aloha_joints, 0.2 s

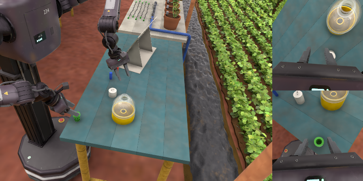R joints 21 79 -64 140 -24 -29 -117, 324 -119 79, 37 48 -80, 79 -62 0, 58. L joints 116 35 -125 121 -61 -14 -49, 475 140 161, 38 2 -92, -60 -76 -26, 42. Torso joints 751. Base. Camera 763 -652 802, -19 73 -66, 94 33 10
[2.029, 0.612, -2.180, 2.112, -1.060, -0.237, -0.862, 0.38, 0.374, 1.371, -1.123, 2.441, -0.424, -0.512, -2.041, 0.53, 0.751, 0.000, 0.000, 0.000]

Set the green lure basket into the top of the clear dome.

[2.019, 0.672, -2.202, 2.179, -1.083, -0.332, -0.709, 0.38, 0.375, 1.371, -1.123, 2.442, -0.425, -0.512, -2.041, 0.53, 0.751, 0.000, 0.000, 0.000]
